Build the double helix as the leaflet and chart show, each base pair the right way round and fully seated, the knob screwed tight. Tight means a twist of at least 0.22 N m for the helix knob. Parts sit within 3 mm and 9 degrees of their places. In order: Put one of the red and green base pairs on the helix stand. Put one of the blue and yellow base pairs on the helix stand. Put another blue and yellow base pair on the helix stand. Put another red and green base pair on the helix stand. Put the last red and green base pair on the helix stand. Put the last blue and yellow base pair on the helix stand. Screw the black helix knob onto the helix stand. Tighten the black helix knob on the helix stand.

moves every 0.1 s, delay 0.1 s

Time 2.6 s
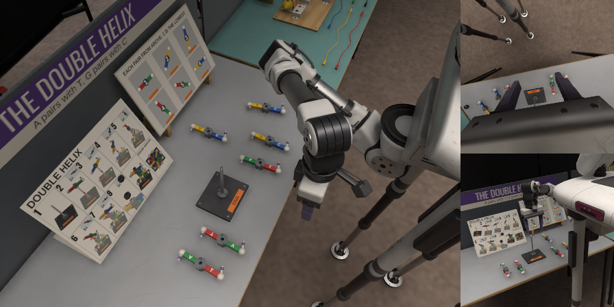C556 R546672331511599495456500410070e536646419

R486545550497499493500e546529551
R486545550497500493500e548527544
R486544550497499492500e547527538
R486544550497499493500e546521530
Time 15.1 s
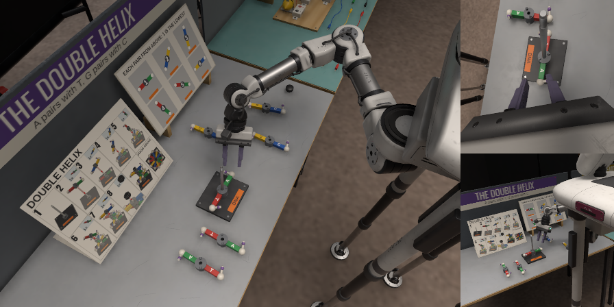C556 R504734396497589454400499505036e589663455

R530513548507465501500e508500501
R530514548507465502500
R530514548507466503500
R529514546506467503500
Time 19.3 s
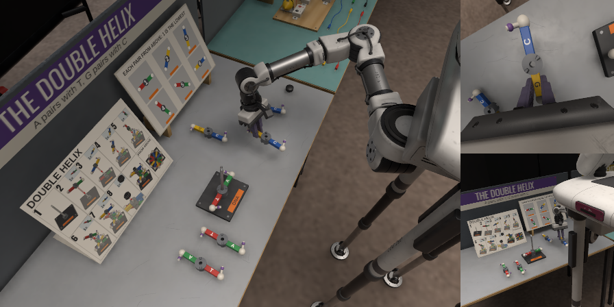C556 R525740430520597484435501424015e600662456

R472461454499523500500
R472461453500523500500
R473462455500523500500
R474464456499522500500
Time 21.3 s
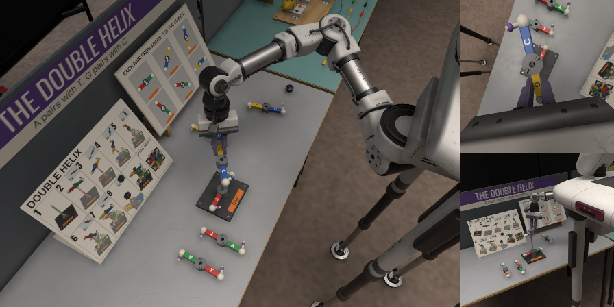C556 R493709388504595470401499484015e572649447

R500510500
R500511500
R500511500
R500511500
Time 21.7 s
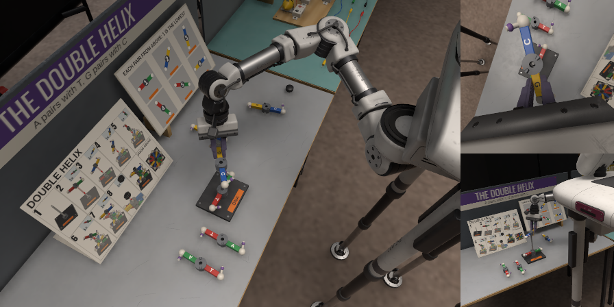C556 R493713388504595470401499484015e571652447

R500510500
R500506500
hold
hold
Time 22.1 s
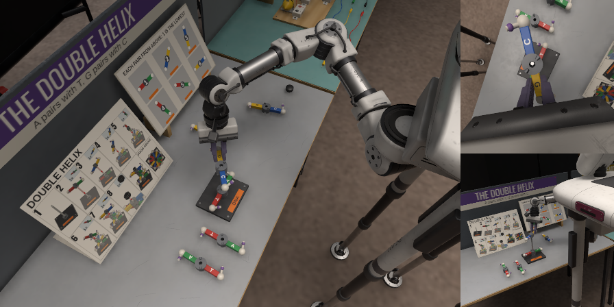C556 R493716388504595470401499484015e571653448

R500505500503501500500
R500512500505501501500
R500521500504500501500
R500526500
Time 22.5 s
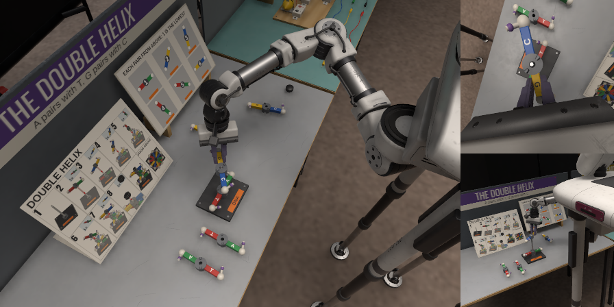C556 R493719388503597474401499485015e570652447

R500530499
R500530499
R500530500
R500530500
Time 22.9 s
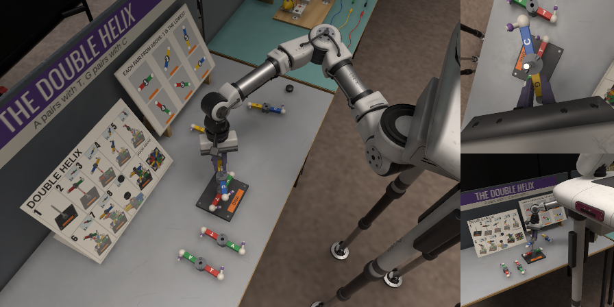C556 R493731388503597475401499485015e568657448

R499530499e495511500
R499529499
R499522499
R499514500
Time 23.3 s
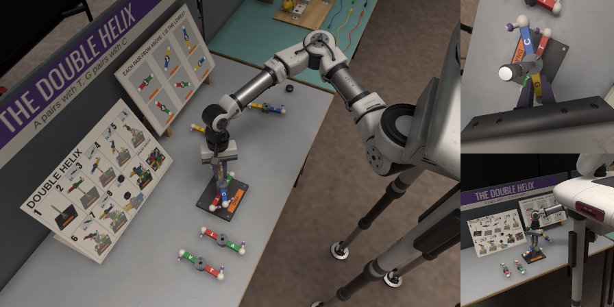C556 R493743388503597475401499484015e566662448

R499507500
R499504499
R499503499
hold
hold
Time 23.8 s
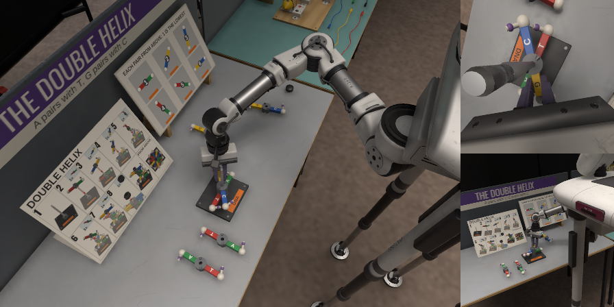C556 R493746388504597475401500484015e566664448

R500501500500500500521
hold
hold
R500498500
R500488500
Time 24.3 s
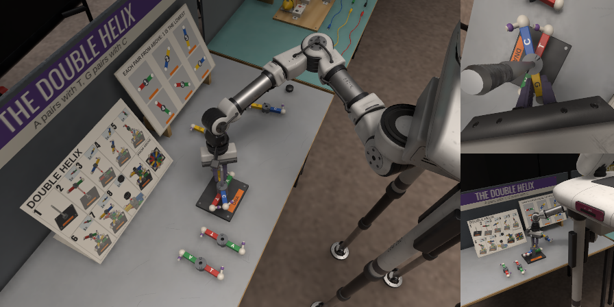C556 R493746388504597474401500484024e566665448

R500475501500501500500
R500460501500506500500
R502451502500513500500
R506451509500521500500
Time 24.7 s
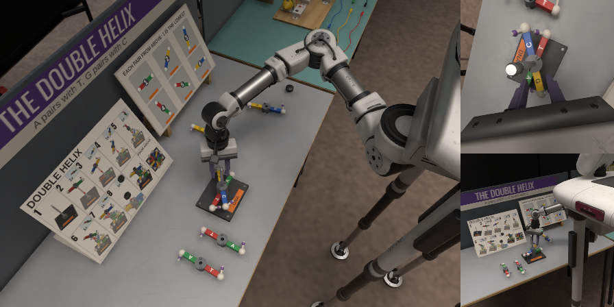C556 R493735388502597474401499489036e569657448

R512461518500528500500
R520480532500532499500
R527497543500533499500
R531509551499532500500e560500511
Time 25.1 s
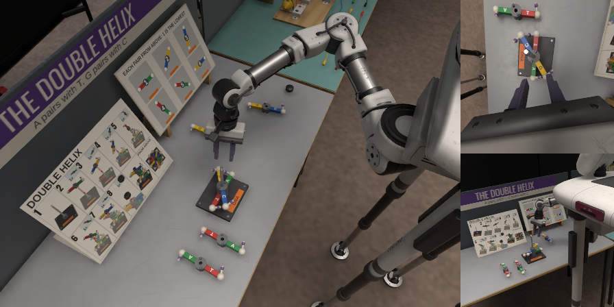C556 R499722397492597476404500528036e586647451

R532514553500531500500e559510510
R532517553500531500500
R532518553500530500500
R532518553500530500500
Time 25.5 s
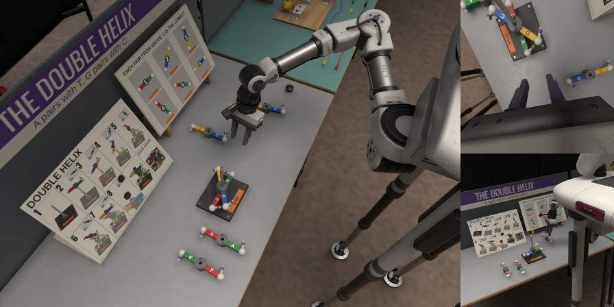C556 R510726415483597480421499562036e604650453

R532517553500530499500
R532517552500530499500
R532518553500530500500
R532518553500530500500
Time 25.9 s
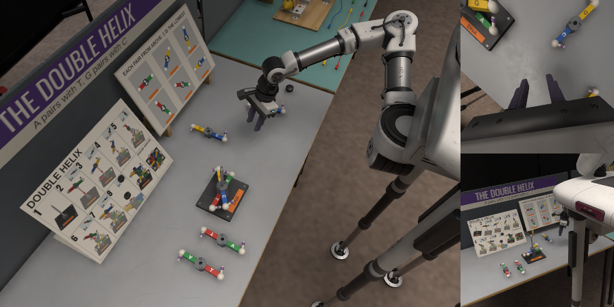C556 R523733437477597488453500589036e623649451

R532517553500530500500
R530516551500529500500
R529516548500527500500
R525514542500524500500
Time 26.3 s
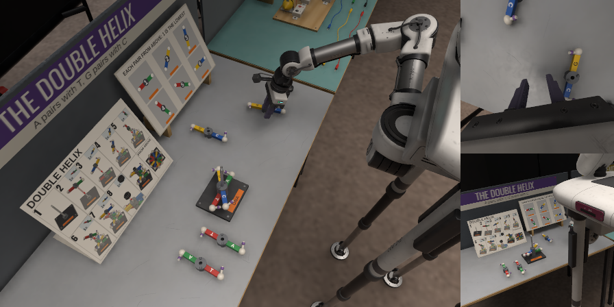C556 R537741460474596499498500600036e637650447

R521512535500520500500
R516509526500515499500
R511506518500511499500
R505503510
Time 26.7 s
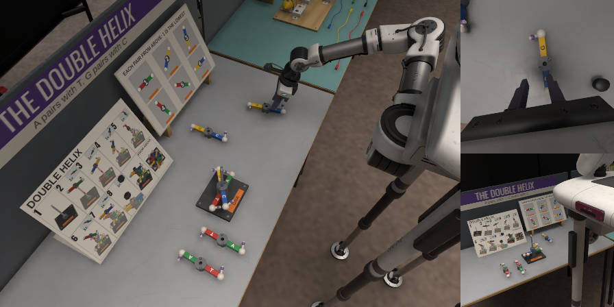C556 R545745472474597505522501598036e639651446

R502501504501502500500
hold
hold
hold
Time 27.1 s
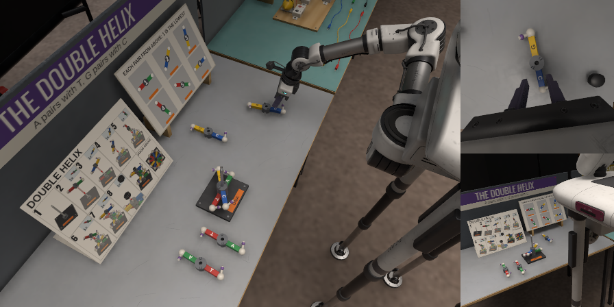C556 R546746475475597507527500596036e640651446

R501506501
R501513502500501500500
R502520502
R502523502
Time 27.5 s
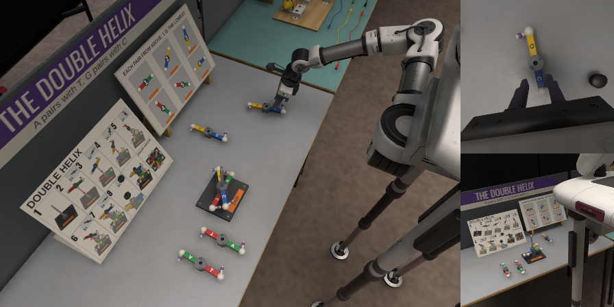C556 R547749475475597507528500596036e639652446

R501522502
R500519501
R500514500
R500510499
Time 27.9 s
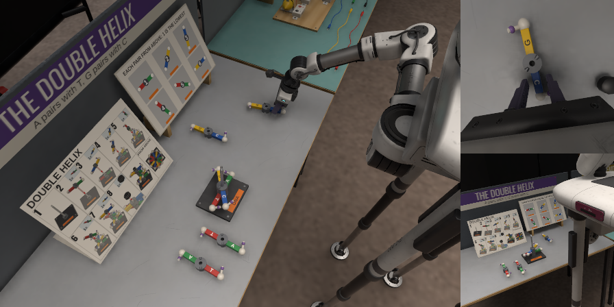C556 R547758476475597507528500596036e638658448

R500505500
hold
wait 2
R500500500500500500464
hold
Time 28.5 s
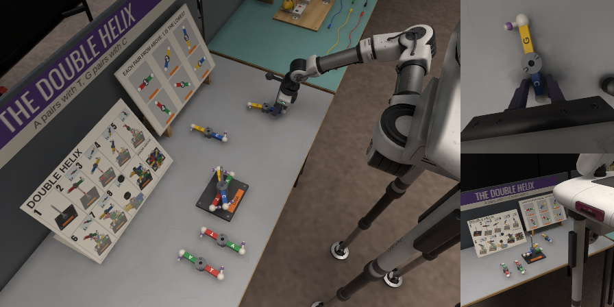C556 R547760476475597507528500596036e638659449

hold
hold
hold
hold
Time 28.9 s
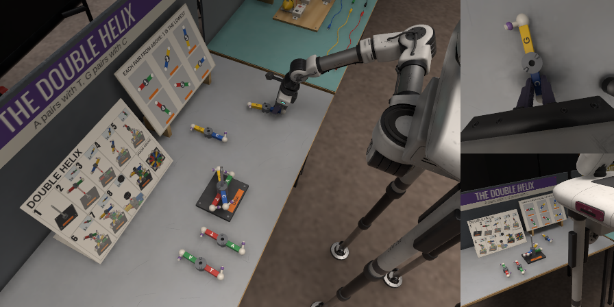C556 R547760476475597507528500596015e638659449

R500493500
R500482500
R496470493500494500500
R489464481500483500500
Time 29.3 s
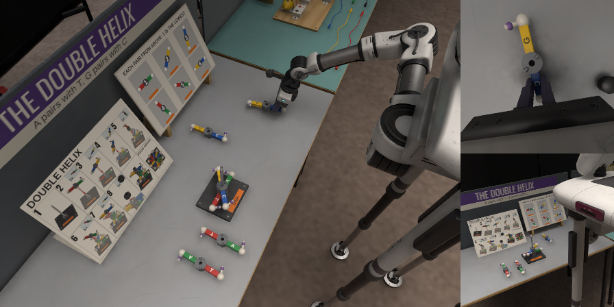C556 R547755476475597507527500596015e638657448

R482465471500473500500
R477470464500467500500
R475476462500465501500
R475479461500464501500
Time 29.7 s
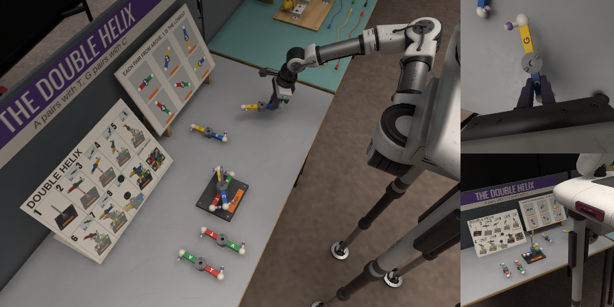C556 R538741462474597496484499599015e637652447

R475480461499464500500
R475479460499464500500
R475480460500465500500
R476480461500465501500
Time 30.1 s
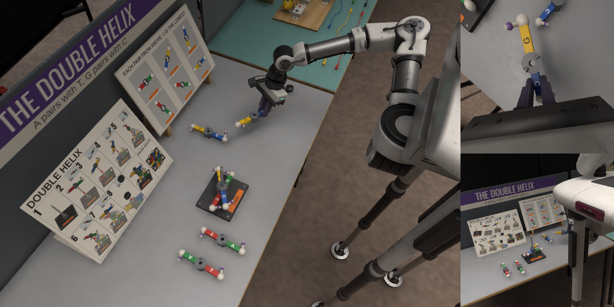C556 R529734448479597485444500583015e631653450

R475480461500465500500
R475480461500464500500
R475480461500464500500
R476480461500465500500
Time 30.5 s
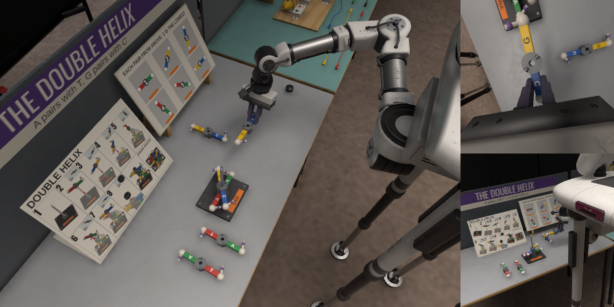C556 R518725430490597476408500540015e614653454

R475480461500465500500
R475480461500465500500
R475480461500464500500
R475480461499464500500
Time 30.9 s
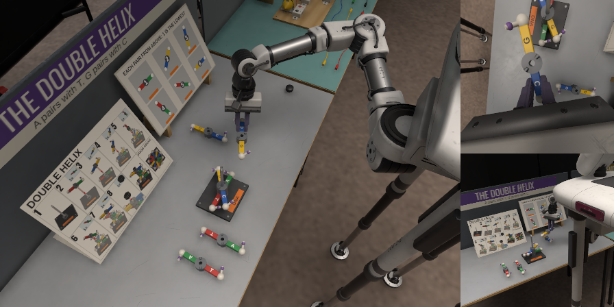C556 R509718417500597474400500498015e600654454

R475481462500465500500
R476481463500467500500
R479483466500470501500
R482485471500475501500
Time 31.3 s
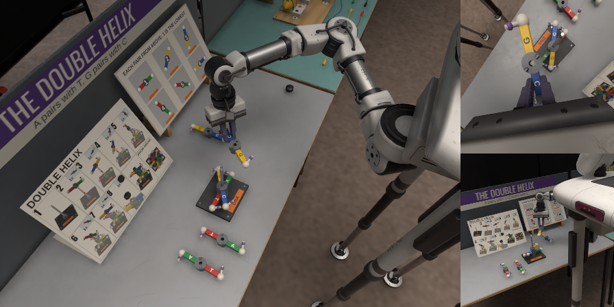C556 R500710401513597477412500452015e579653450

R486489478500480500500
R489491484500485500500
R493495490500491500500
R497497495500496500500
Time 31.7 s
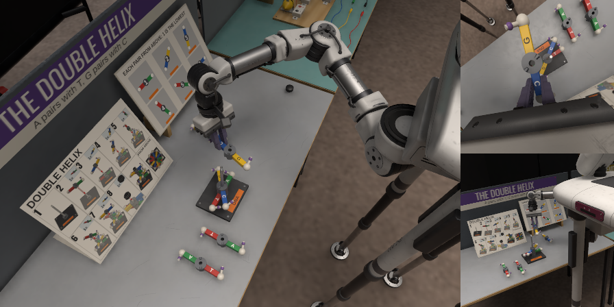C556 R494705392518597481429500430015e564653445

hold
R500500500
hold
R499501499
R494503494499500499500e493499496
R489505488498499498500
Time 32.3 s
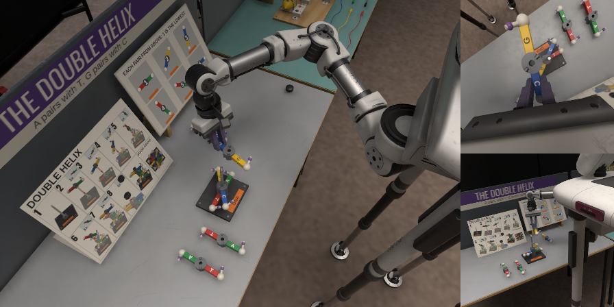C556 R494705392518597481429500429015e564653444

R485507485497499498500
R486508485497500498500
R491507490
R496507496
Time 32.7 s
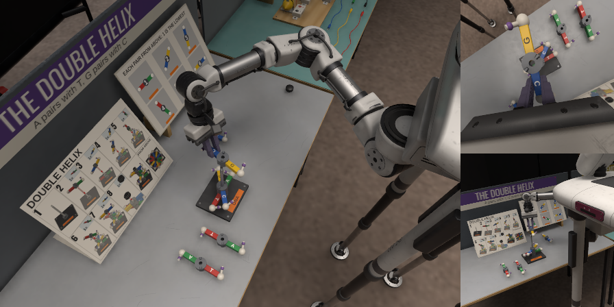C556 R489708387521595478430499429015e557655441

R500508499
R500510500
R500511501
R500511501
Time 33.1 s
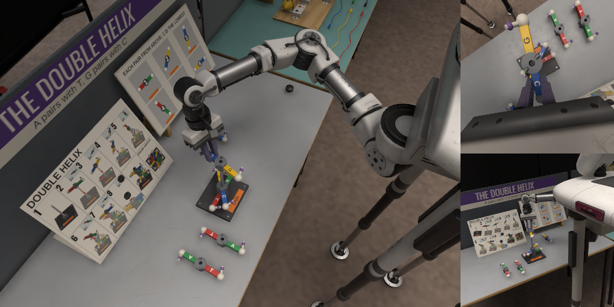C556 R488711385521595478430499429015e556657441

R500511500
R500510500
hold
hold
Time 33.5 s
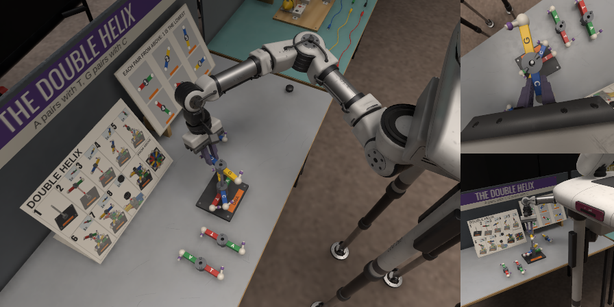C556 R488716386521595478430499429015e556659441

hold
R499506500502500502500
R500512500504500504500
R500521500
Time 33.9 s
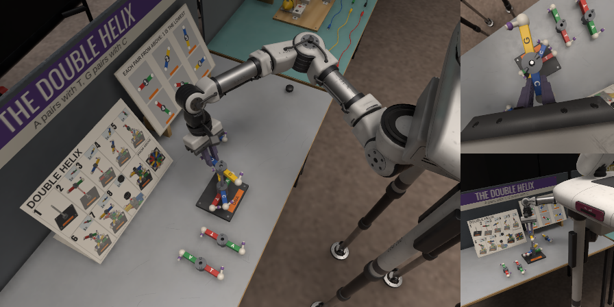C556 R488718385520596479430499429015e556659441

R500526500
R499530499
R499530499
R499530500
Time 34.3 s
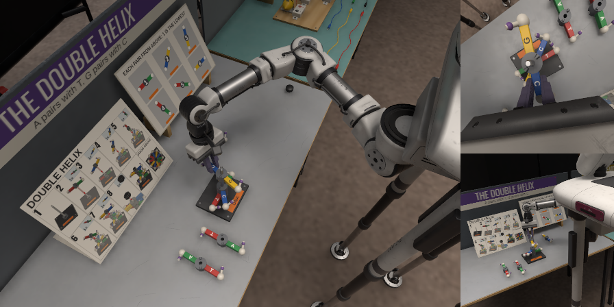C556 R488728385518597481430500429015e556663442

R500529500
R500523500
R499514499
R499507500
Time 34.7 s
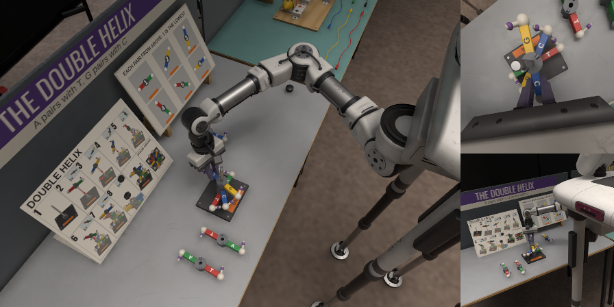C556 R488738386518597481430500429015e555669442

R499505500
hold
hold
R500501500500500501521
R500500500500500500500
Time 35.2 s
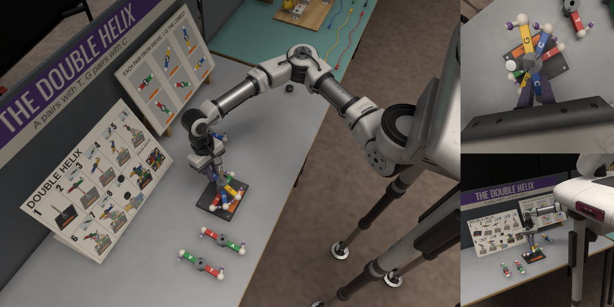C556 R488740386519596481430500429015e554670442

hold
R500498500
R500489500
R500476501
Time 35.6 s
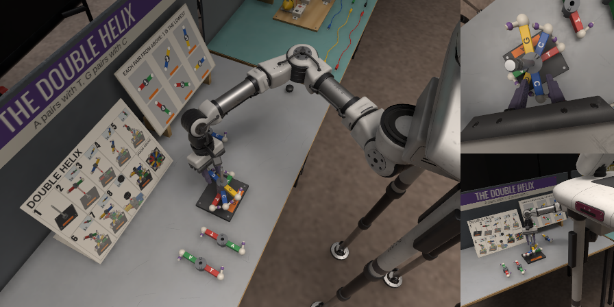C556 R488739385519596481430500429036e554670442

R501460501500499500500
R501448500500498500500e504471498
R499441497500497500500
R497442491500495500500
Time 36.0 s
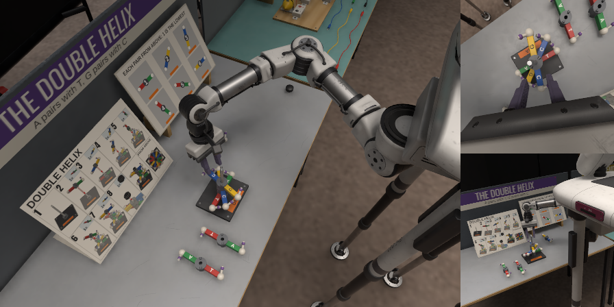C556 R488722386519597482431500428036e556662442

R492456473500494500500
R488474455500493500500
R484493442500494499500
R483505439500495499500
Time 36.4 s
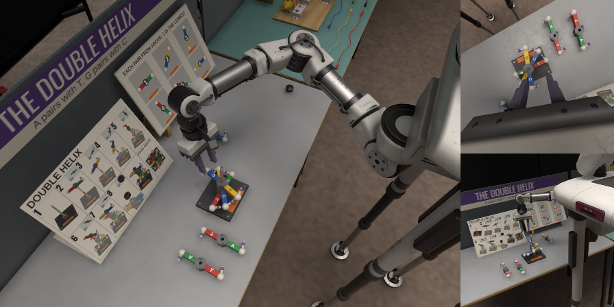C556 R484707373520597483437499422036e550654436

R483513439500495500500
R483515439500495501500e464505460
R483516439500495501500
R483518440500495500500
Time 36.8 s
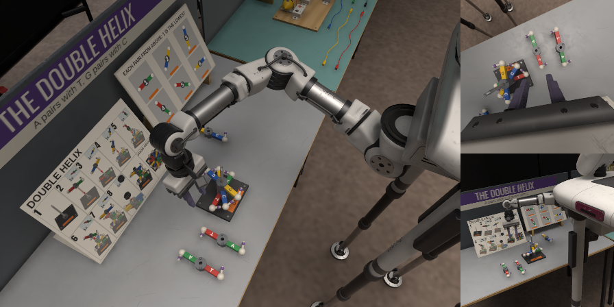C556 R477712345521597485444500417036e531656416

R484527444500496500500
R486535451500496500500
R490545465
R494550479
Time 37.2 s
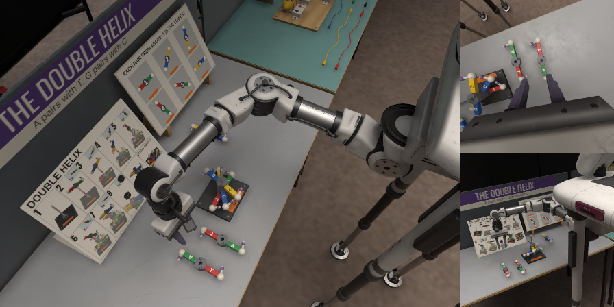C556 R472723327523596487448501415036e522661402

R497549491499500501500
R499542497
R500532500
R500523500
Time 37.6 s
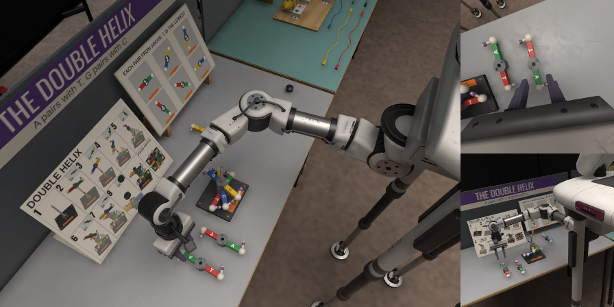C556 R471742323523596486448500414036e519673397

R500512500
hold
R500500501
hold
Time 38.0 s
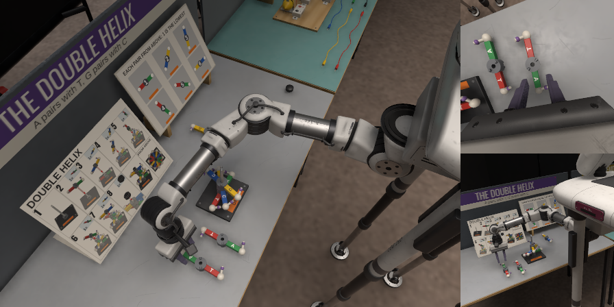C556 R471745323522597486448500414036e519675397

hold
R500506501
R501514503
R501521504500501500500
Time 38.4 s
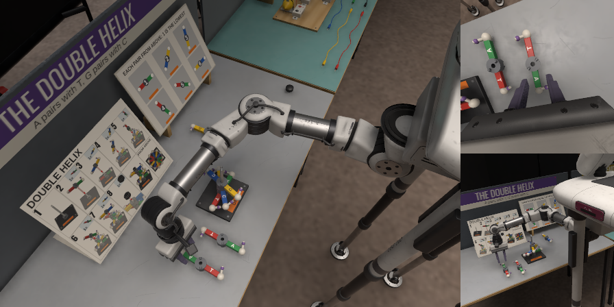C556 R471747324522597486448500414036e519675397

R501524504
R501523502
R500520501
R499514500
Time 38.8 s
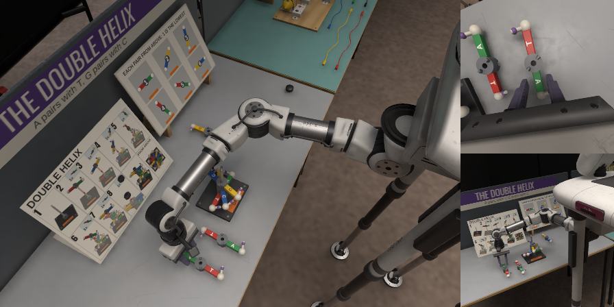C556 R471756325522597486448500415036e519680398

R500510500
R500505500
R500502500
hold
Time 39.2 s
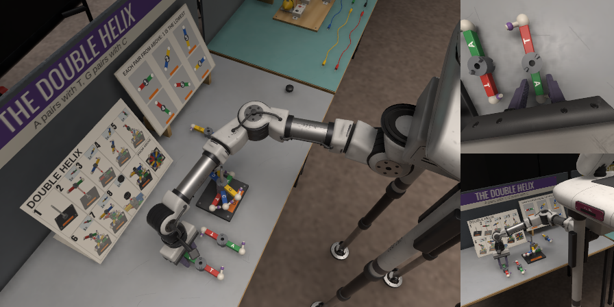C556 R471759325522597486448500415036e519682397

hold
R500500500500500500464
hold
hold
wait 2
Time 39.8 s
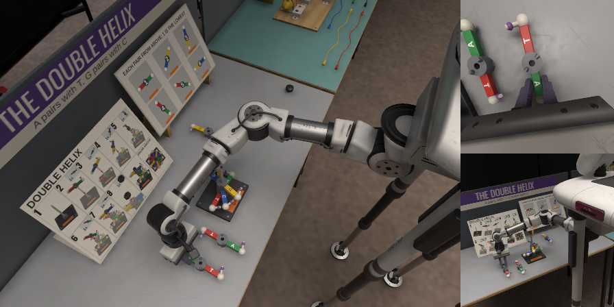C556 R471760325522597486448500415016e519682397

hold
R500494500
R500483500
R503471504500506500500
